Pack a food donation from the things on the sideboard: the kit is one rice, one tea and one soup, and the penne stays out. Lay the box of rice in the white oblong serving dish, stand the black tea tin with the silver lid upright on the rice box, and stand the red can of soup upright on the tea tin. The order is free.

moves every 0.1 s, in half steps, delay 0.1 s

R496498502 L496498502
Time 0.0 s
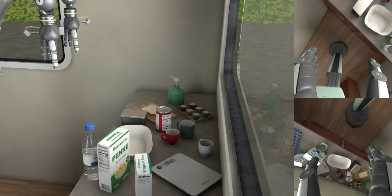C522 R400579554499600500459499591126t500425645i523574647m500574647r477574647e344507502 L405580627499600500541501409126t500576645i523426647m500426647r477426647e329504658

Rt500498499i500503499m500503499r500503499
Rt500490494i500510495m500510495r500510495
Rt500481487i500520489m500520489r500520489
Rt500476483i500523485m500523485r500523485
Rt500480484i500519486m500519486r500519486
Rt500488489
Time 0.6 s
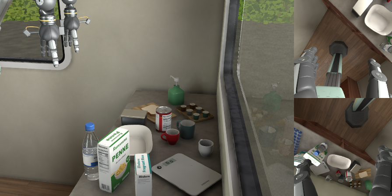C522 R400579554499600500458499591126t500403631i523597633m500597633r477597633e344507502 L405580627499600500541501409126t500576645i523426647m500426647r477426647e329504658

hold
hold
R498502499t500499499i500499500m500499500r500499500
R510516490504494495500t500503503i500496502m500496502r500496502
R526534479506490492500t500505504i500498502m500498502r500498502
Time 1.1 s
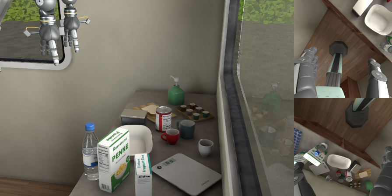C522 R401581554500600501457499590126t500399626i523598632m500598632r477598632e344508500 L405580627499600500541500409126t500576645i523426647m500426647r477426647e329504658

R540554467508486489500t500500501i500499500m500499500r500499500e510540457
R547566461511482486500t500499500e502544454
R553572457513480482500t500505504i500496503m500496503r500496503e505556446
R555572454513480482500t500502501i500501499m500501499r500501499
R557570451512482484500t500501501
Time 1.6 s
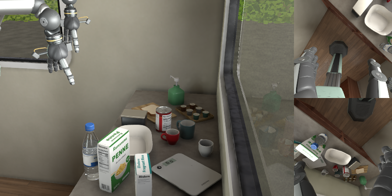C522 R415599543511598514442495582126t500403629i523595633m500595633r477595633e346522487 L405580627499600500541501409126t500576645i523426647m500426647r477426647e329504658

R561564446512488484500
R563556440509494484500
R563550433506498485500
R564542428505504486500
R564536425505508486500
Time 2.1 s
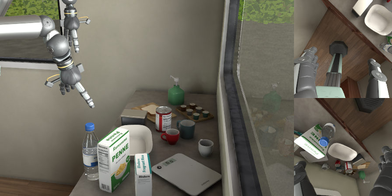C522 R433614527522595523437496578126t500401629i523596633m500596633r477596633e348537478 L405580627499600500541501409126t500576645i523426647m500426647r477426647e329504659

R565528421504514488500
R563520420502518491500
R563512417500522493500
R563508417500524493500
R563502417499528494500
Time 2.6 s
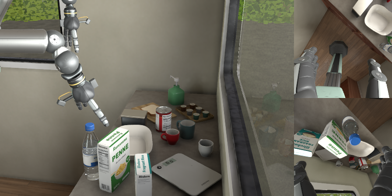C522 R451621505533592521451498587126t500401629i523596633m500596633r477596633e353543476 L405580627499600500541500409126t500576645i523426647m500426647r477426647e329504659

R561498416499530494500
R560496417498530496500e539510512
R560496417498530496500
R560498420498530496500
R558500426501528496500
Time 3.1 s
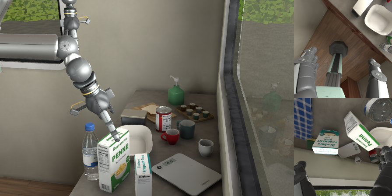C522 R469621481539591510477499597126t500401629i523596633m500596633r477596633e364546480 L405580627499600500541501409126t500576645i523426647m500426647r477426647e328504659

R554504435500524497500
R546510449498520496500
R534520471498512496500
R523524490500506497500
R508516499
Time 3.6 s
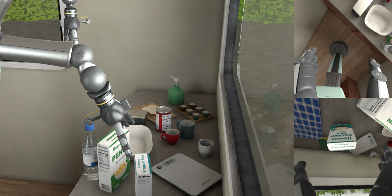C522 R481626468542591503493500600126t500401629i523596633m500596633r477596633e376548486 L405580627499600500541501409126t500576645i523426647m500426647r477426647e328504659

hold
hold
hold
hold
hold
hold
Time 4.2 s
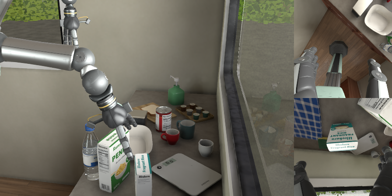C522 R481627468542590503493500600126t500401629i523596633m500596633r477596633e376549486 L405580627499600500541501409126t500576645i523426647m500426647r477426647e328504659

R493494502
hold
hold
hold
hold
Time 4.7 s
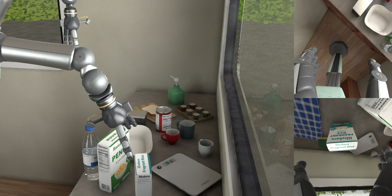C522 R481627468542591503493500600126t500401629i523596633m500596633r477596633e376549486 L405580627499600500541501409126t500576645i523426647m500426647r477426647e328504659

R500520500t500503502i500498501m500498501r500498501
R507544500t500506505i500495503m500495503r500495503
R516562502i500495504m500495504r500495504
R522566504500500500500t500505504i500496503m500496503r500496503
R522564504i500499500m500499500r500499500
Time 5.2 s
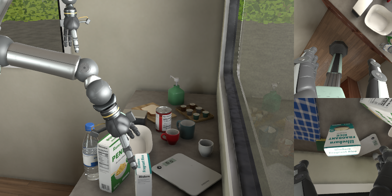C522 R485641468542591503493500600126t500407633i523590636m500590636r477590636e382554489 L405580627499600500541501409126t500576645i523426647m500426647r477426647e328504659

R521552506500500500500i500499501m500499501r500499501
R515542506t500502501
R511534506t500501501
R505518504i500499500m500499500r500499500
hold
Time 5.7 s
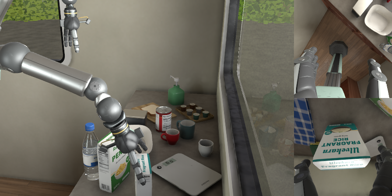C522 R489651468542591503493500600126t500408635i523590637m500590637r477590637e389559493 L405580627499600500541501409126t500576645i523426647m500426647r477426647e328504659

hold
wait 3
R496494502
hold
R494494501
hold
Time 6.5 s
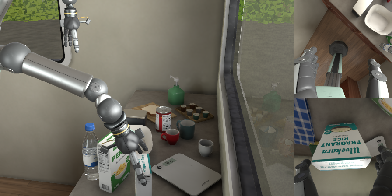C522 R489650468542591503493500600126t500409635i523589637m500589637r477589637e388559493 L405580627499600500541501409126t500576645i523426647m500426647r477426647e328504659

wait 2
Rt500504503i500497502m500497502r500497502
Rt500507505i500494505m500494505r500494505
Rt500510507i500491507m500491507r500491507
Rt500512507i500489507m500489507r500489507
Rt500513506i500488506m500488506r500488506
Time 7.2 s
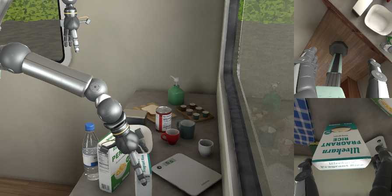C522 R489650468542591503493500600126t500415640i523583642m500583642r477583642e388559493 L405580627499600500541501409126t500576645i523426647m500426647r477426647e328504659

Rt500506503i500488504m500488504r500488504
Rt500497498i500488502m500488502r500488502
Ri500493501m500498501r500493501
Rt500496498i500501500r500495500
Rt500507504i500499501m500497501r500499501
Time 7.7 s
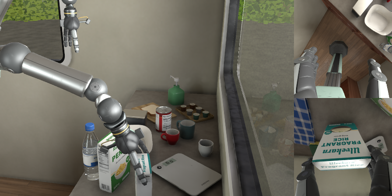C522 R489650469542591503493500600126t500417641i523568647m500571646r477567647e388559493 L405580627499600500541501409126t500576645i523426647m500426647r477426647e328504659

Rt500515506i500493502m500490502r500494502
Rt500522508i500488503m500486503r500489503
R494484501t500519507i500488503r500487503
R494460501t500521507i500483502m500485502r500482502
R496434512502502497500t500519507
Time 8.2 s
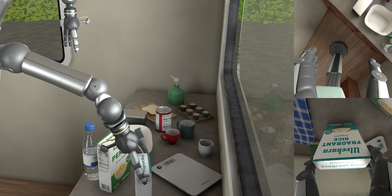C522 R489649468542591502493500600124t500424644i523566648m500566648r477565648e388558493 L405580627499600500541501409126t500576645i523426647m500426647r477426647e328504659

R494412531506504489500i500486501r500486501
R491404551509506484500
R491408566512506481500
R493418572512508477500t500521507i500488502m500491502r500488502
R497426578514510475500 L497500500
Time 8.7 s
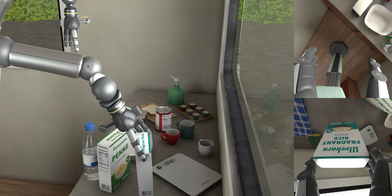C522 R490629480552585507497494600124t500422644i523564647m500564647r477563647e375554484 L405580627499600500541500409126t500576645i523426647m500426647r477426647e328504659

R498428579516510475500
R498428579515508476500e469534474
R497430583515508476500e475514484
R494432588514508475500t500519506i500486502m500489501e483504490
R491438591511506478500e492508494
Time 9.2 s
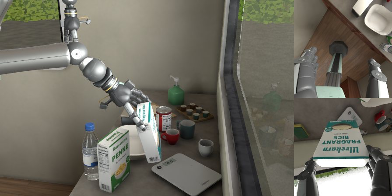C522 R492611502570570511503481598124t500423644i523565647m500564647r477563647e366560477 L406580627499600500541501409126t500576645i523426647m500426647r477426647e328504659

R489444597510504483500e507516500
R490458593508504489500e518502509
R490474583e518472516
R488482579e516448522
R483492585499498502500e524430535
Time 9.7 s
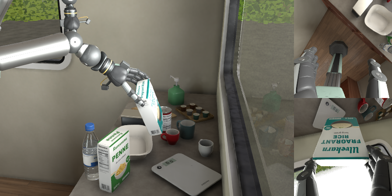C522 R490601526578562512505474597123t500423644i523564647m500563647r477562648e369554480 L406580627499600500541501409126t500576645i523426647m500426647r477426647e329504659

R475504596494496508500
R470522600490492517500
R468536596486490525500t500518506m500490502
R468546586486490529500
R468550579484490531500
